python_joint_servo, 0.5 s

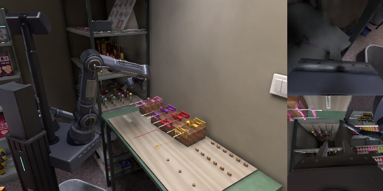R joints 27 -4 -10 101 35 83 -109, 368 -317 1082, 37 70 -62, -89 46 -1, 50. L joints 51 105 50 65 -33 38 77, 525 88 537, 17 -81 -56, -98 -20 0, 0. Torso joints 451. Base. Camera -721 -915 1522, 85 38 -37, 40 -92 -2
right.servo_j([0.479, -0.065, -0.183, 1.761, 0.605, 1.449, -1.911])
right.gripper.move(0.050)
left.servo_j([0.882, 1.825, 0.865, 1.129, -0.582, 0.656, 1.342])
left.gripper.move(0.000)
torso.move(0.451)
base.move(0.000, 0.000, 0.000)

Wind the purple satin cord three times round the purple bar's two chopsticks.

right.servo_j([0.479, -0.064, -0.182, 1.761, 0.604, 1.448, -1.910])
left.servo_j([0.974, 1.777, 0.842, 1.207, -0.576, 0.673, 1.310])
